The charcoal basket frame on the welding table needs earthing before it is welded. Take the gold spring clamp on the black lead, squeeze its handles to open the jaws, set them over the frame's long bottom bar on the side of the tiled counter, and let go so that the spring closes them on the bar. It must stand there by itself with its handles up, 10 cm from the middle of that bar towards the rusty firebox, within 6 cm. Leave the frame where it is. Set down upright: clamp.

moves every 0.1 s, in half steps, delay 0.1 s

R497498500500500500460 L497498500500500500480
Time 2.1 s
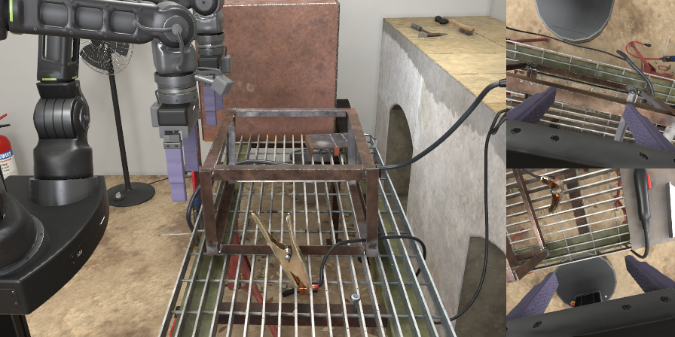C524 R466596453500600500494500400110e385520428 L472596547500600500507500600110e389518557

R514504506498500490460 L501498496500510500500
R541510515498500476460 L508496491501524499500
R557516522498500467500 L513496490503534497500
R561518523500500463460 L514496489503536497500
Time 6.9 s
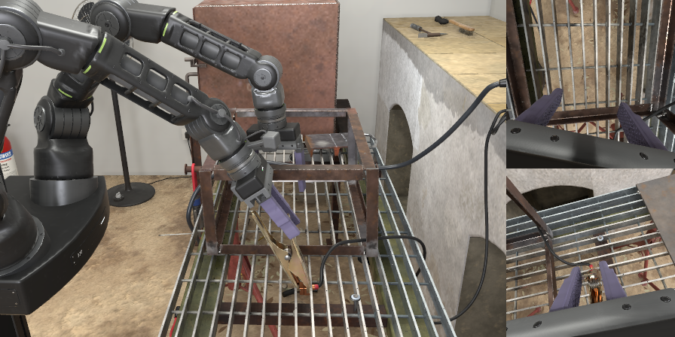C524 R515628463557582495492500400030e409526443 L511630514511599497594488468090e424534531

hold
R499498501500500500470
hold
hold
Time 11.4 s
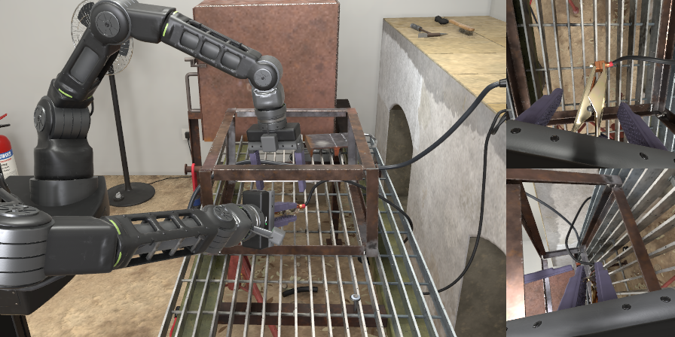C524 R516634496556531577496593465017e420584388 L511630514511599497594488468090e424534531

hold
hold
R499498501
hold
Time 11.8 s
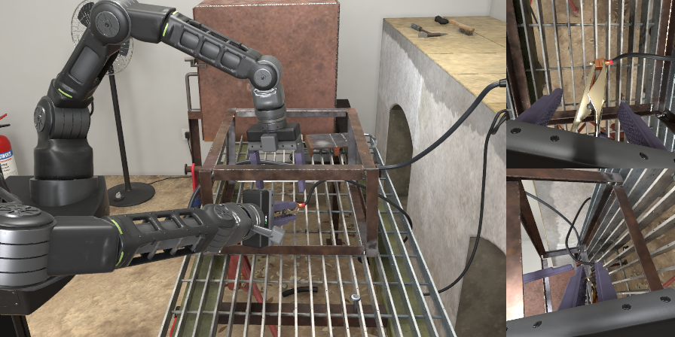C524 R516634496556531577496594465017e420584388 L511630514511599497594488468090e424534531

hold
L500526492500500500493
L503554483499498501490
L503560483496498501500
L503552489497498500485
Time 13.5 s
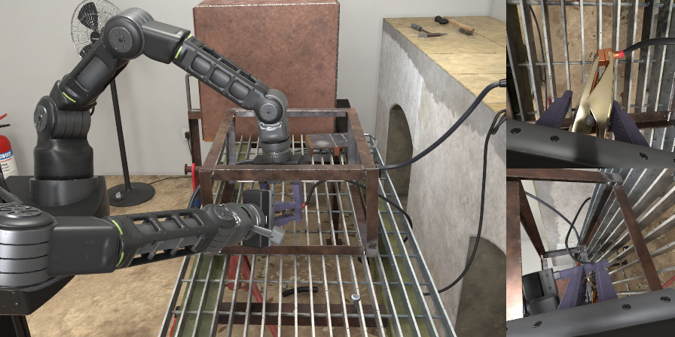C524 R516634496556531577496594465017e420584388 L512648510510599496595490469051e432541528

L496500501500500500460
L496498501500500500490
L496498501500500500490
L497500500500500500490
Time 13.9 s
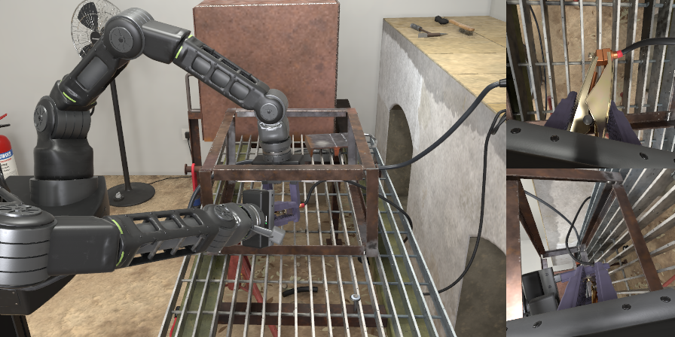C524 R516634496556531577496594465017e420584388 L512648510510599496595489469046e431541528

hold
hold
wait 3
R499496501503500497519
hold
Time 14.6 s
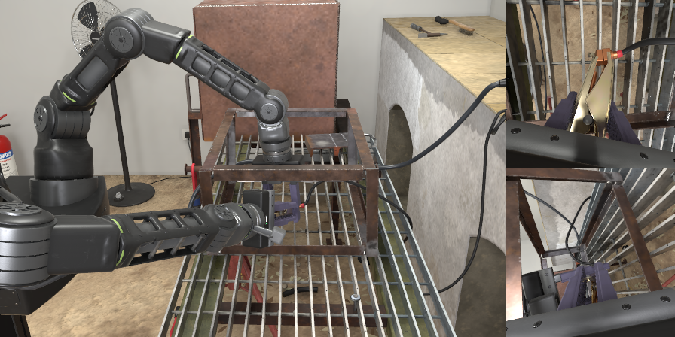C524 R516634496556531577496593465017e420584388 L512648510510599496595489469046e432541528

hold
hold
R499498501
hold
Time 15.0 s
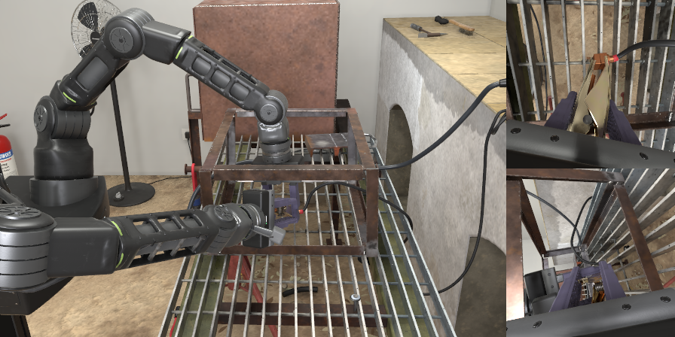C524 R516634496556530577497594466036e420585388 L512649510509599496595490469046e432542528

hold
hold
R486490483
R464472454497498497500
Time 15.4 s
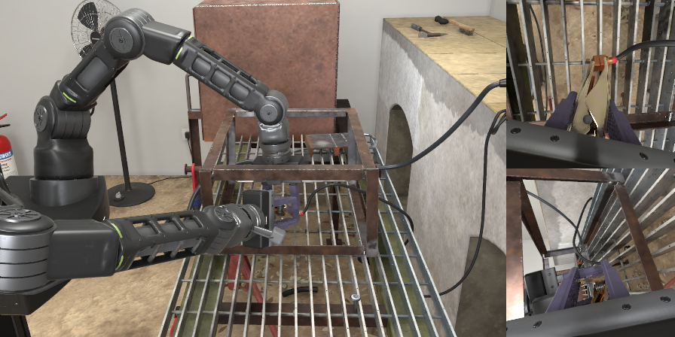C524 R515633494556530577497594466036e418585387 L512648510510599496595490469046e432541527

R453454431491496494503 L500494517
R451442430487492490500 L505492544499500499500
R458434442483486486507 L509490562e504496527
R467432454477484483500 L512488565496500499500e506496531
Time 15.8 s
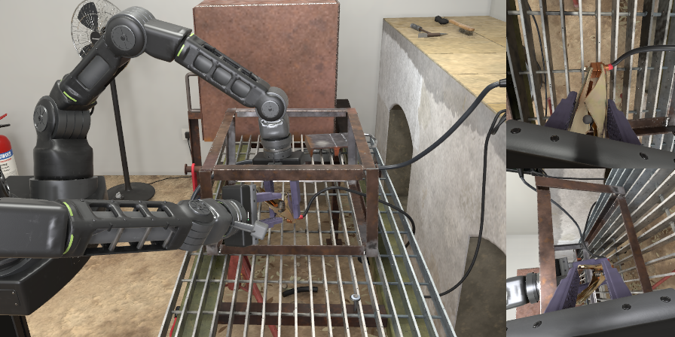C524 R505621480554533577506590457043e403567383 L514647517510599495595489469046e432541531

R477432463474482480504 L513480561493502499500e506496537
R483432472474482480500 L515472559493502499500e503496542
R488434477476482482504 L515462551490502499500e500494545
R493438485474482480500 L513454544486502497500e499494547
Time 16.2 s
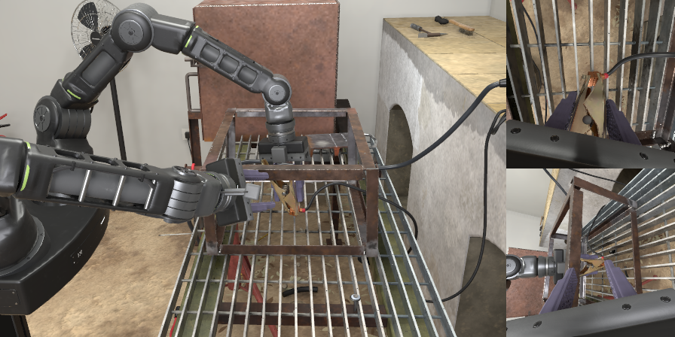C524 R501607473549541577524579443051e395549389 L517642530510599489594487468046e433539541

R496442490474482480504 L514446534482504496500
R494444494476482482500 L514440522480506497500
R496446499476482482504 L514438514479506496500
R497450503474484480500 L513442507476504496500
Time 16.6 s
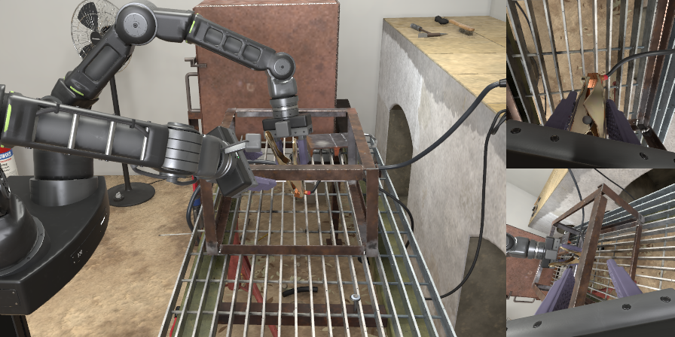C524 R501597471546548575540564434058e392541395 L520632535512596476593481467046e432538548

R500452508476484479504 L510444504474504495500
R500456514477482480500 L507450501474506495500
R500458517476482482503 L507454501474506492500
R503460520474484480500 L506456500474506492500
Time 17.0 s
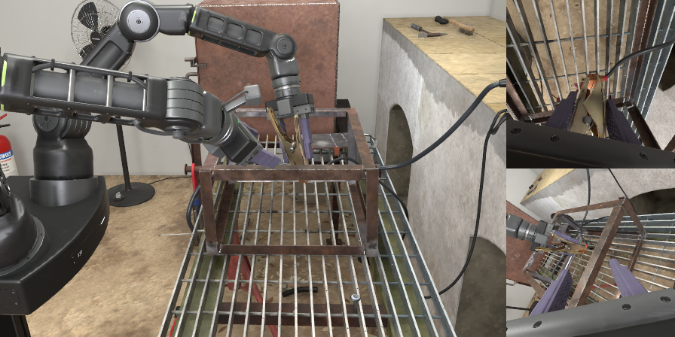C524 R501587473544555571557544431066e390535402 L523621535514590458590472468046e431538556

R503464525474484480504 L504458499474504495500
R505468530476484482500 L506460497474504495500
R506470531476484482504 L506462497473506493500
R506470537477484480500 L503464497474506492500
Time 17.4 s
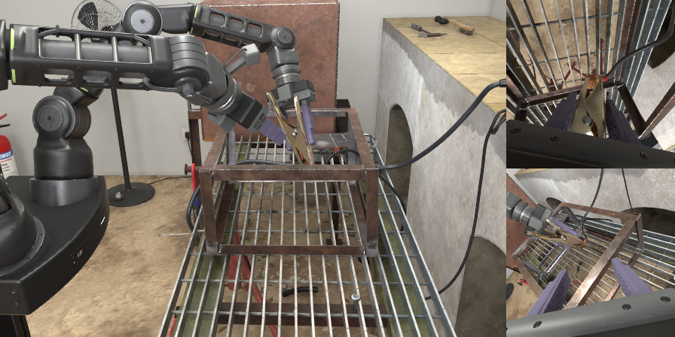C524 R503579479544562565570522432073e392532407 L524612535516579441588462471046e431540563

R506474540477484480503 L501466496474504492500
R506476542474484480500 L503464494474504492500
R508478549474484480503 L501466496473506493500
R508482555476484482500 L503466497474506495500e507522530
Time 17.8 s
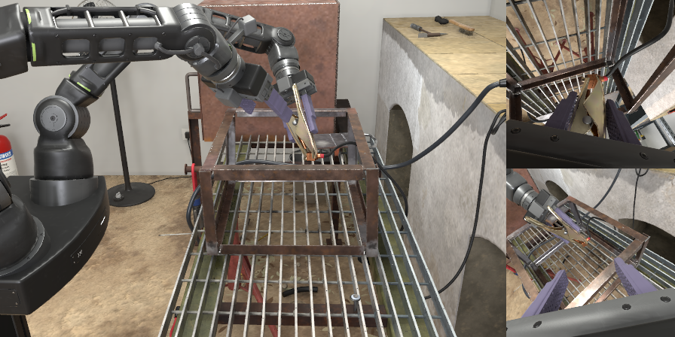C524 R505574489545568558581496441080e398530413 L525604534517564425584451477046e432543570

R506484559476484482500 L501474499480504495500e504518527
R505486566476484479500 L499486499e502508513
R505488572476484479504
R504492579474484480500
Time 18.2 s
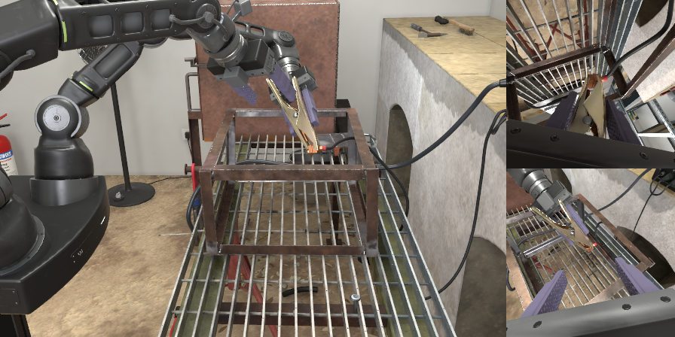C524 R507571504548571550585474455084e405530420 L526601534517556419583447480046e433545573

R504498588476484482500
R504500593477484480500
R504504596479486482500
R502508598480488483500
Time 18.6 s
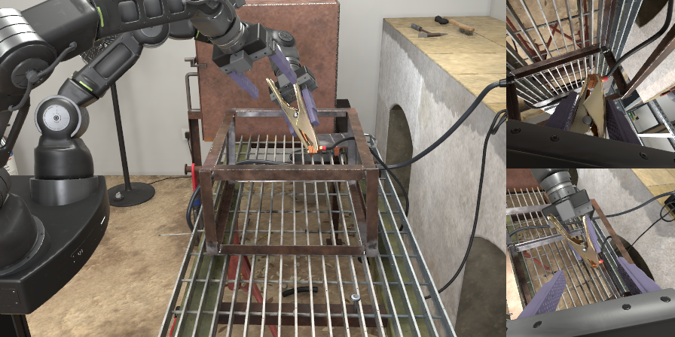C524 R509571525552573543585456472084e415532434 L526601534517557419583447480046e433545573

R499508575486490486500
R496502535
hold
R497498494500500500500
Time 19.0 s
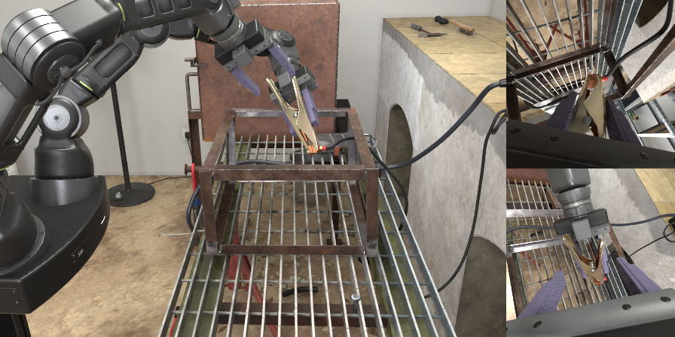C524 R509572535555573541583449479084e419533441 L526601534516557419583447480046e433545573

hold
hold
R513518510500504500500
R526538520499506501497
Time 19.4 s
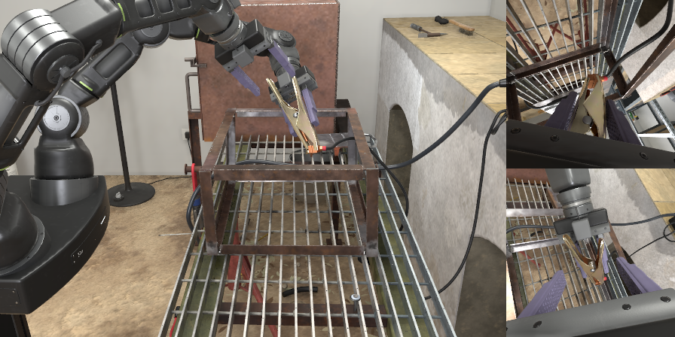C524 R509573535555573540584449479084e419533441 L526601534516557419583447480046e433545573

R530544524499506501500
R527538518
R521530515500502500500
R519526513500502500494
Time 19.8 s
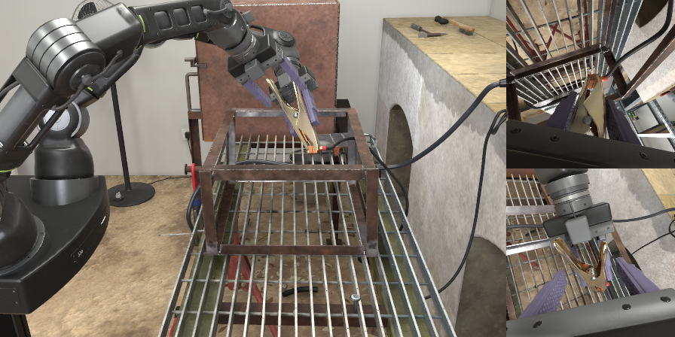C524 R517583540555575537583450477081e425538449 L526601534516557419583447480046e433545573

R517524511e521522515
R516522510
R510512504
hold
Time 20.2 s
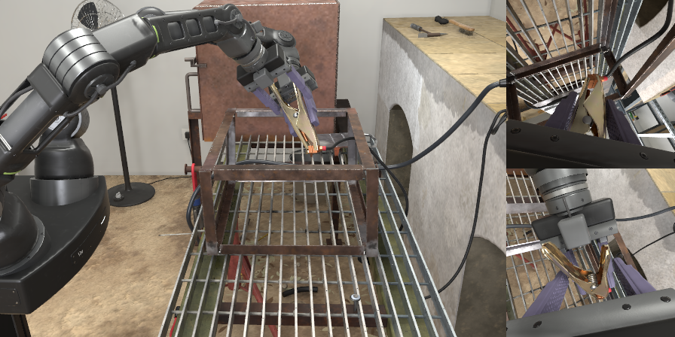C524 R520588543555575537583450476075e428541452 L526601534516557419583447480046e433545573

hold
R497498497499500499460
R497500497500500500460
R496498499500500500460
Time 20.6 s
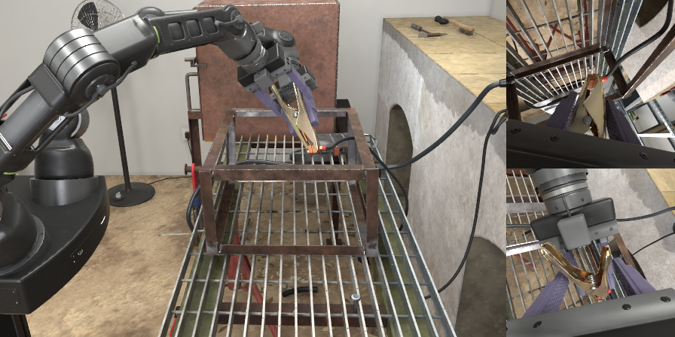C524 R520588543555575537583450477075e429542452 L526601534516557419583447480046e433545573

hold
hold
R497498497501500499460
R499498499501500499460
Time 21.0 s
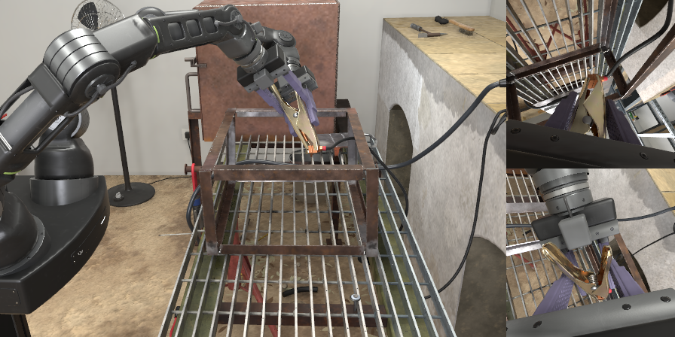C524 R520588543555575537583450477057e429541452 L526601534516557419583447480046e433545573

R500498497500500500490
R500498497500500500490
R497498497500502500490
R497498497
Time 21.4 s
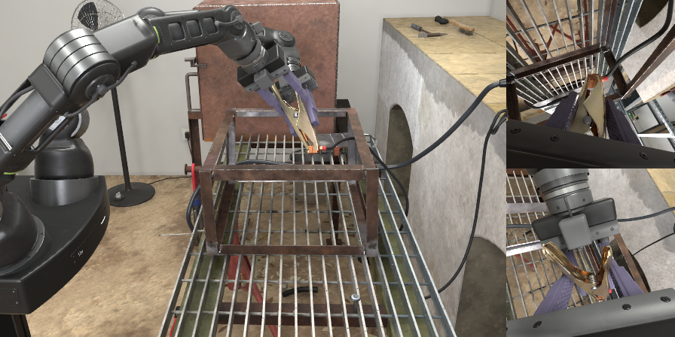C524 R520588543555575537583450476056e429541452 L526601534516557419583448480046e433546573

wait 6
R499498496
hold
hold
hold
L497496500499498499526
hold
hold
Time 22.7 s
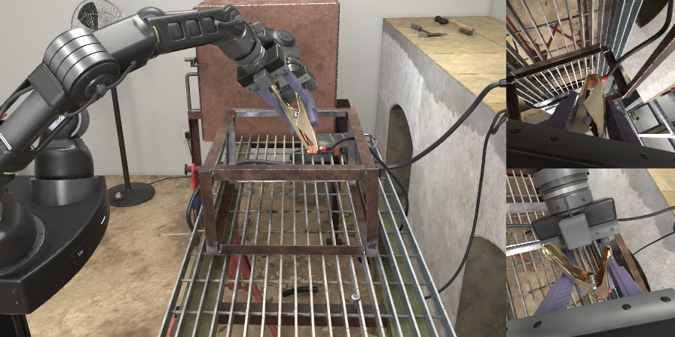C524 R520588543555575537583450476056e429541452 L526601534516557419583448480046e433545573

hold
R497494500
hold
R496494499
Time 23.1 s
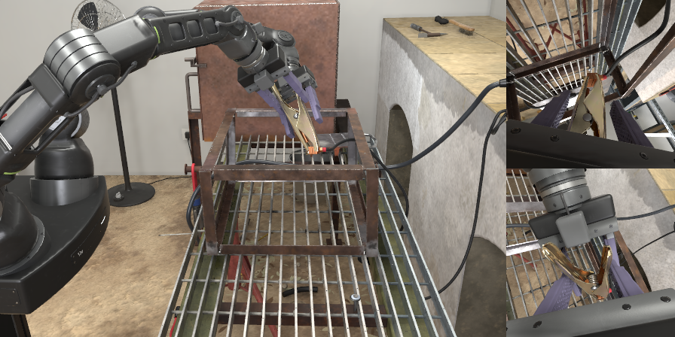C524 R520588543555575536583451476056e429542452 L526601534517556419583447481072e432545573

hold
L500496514503500500510
L506490548507500499500e506520523
L502476566511498497514e495518540
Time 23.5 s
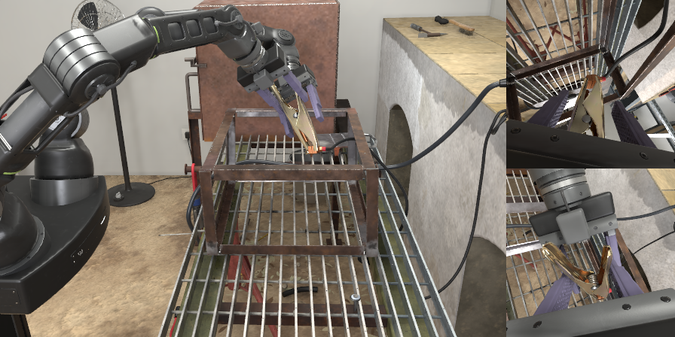C524 R520588542555575537583450476056e429541452 L526600537517557420583447480072e433545573

L488454561513496498500e476506547
L474434541513496498515e464490540
L465428524514496497500e456474524
L458432503516496498500e452460506
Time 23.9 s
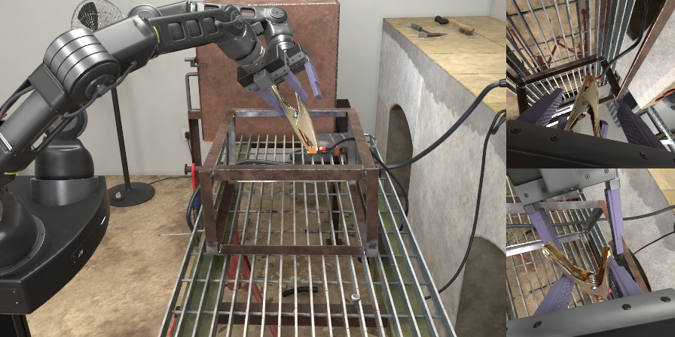C524 R520588543555575537583450476056e429542452 L523588549521565427582448477089e425544584

L452438481516496498500
L460454475511498500500
L480478486506500500500
L494496497
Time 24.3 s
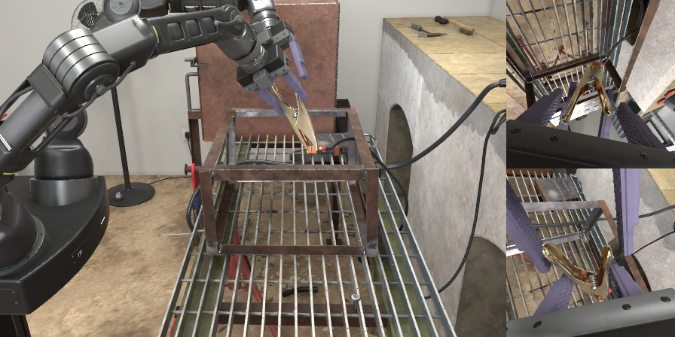C524 R520588542555575537583450476056e429542452 L515578546523571433582449474089e416536581

hold
hold
hold
hold
L497496494
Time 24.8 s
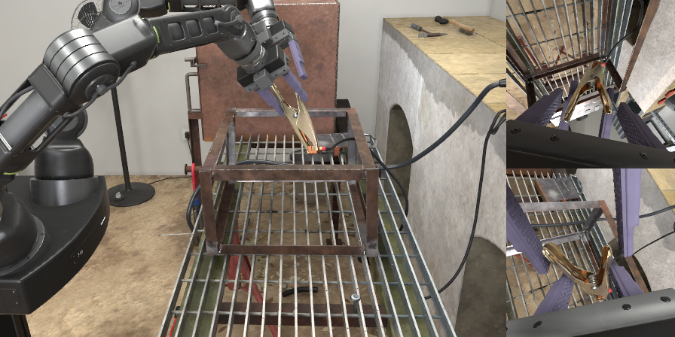C524 R520588543555575537583450476056e429542452 L515579546523571433582449474089e416536582

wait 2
L497498497
hold
R497496497499500499500 L497498497500500500491
R497496494490506502500 L496500493494502503500
